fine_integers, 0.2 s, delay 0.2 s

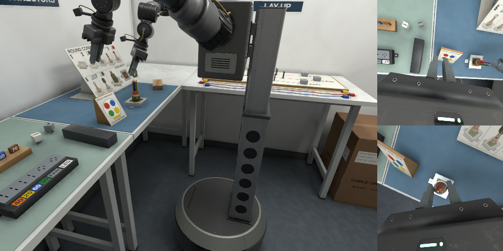R 504 27 1024, 33 25 -91, 60 -80 0, 33. L 493 300 1135, 41 -4 -91, -10 -100 0, 13. Base. Camera -65 1027 1292, 23 -86 -45, -96 -27 1
50379,2693,102378,-27950,-9396,-6005,3274,49332,30023,113487,30495,-1484,6538,1279,0,0,0

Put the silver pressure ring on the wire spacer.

49006,3153,100863,-28224,-8808,-6060,2327,49353,30028,113490,30495,-1485,6547,1338,0,0,-1
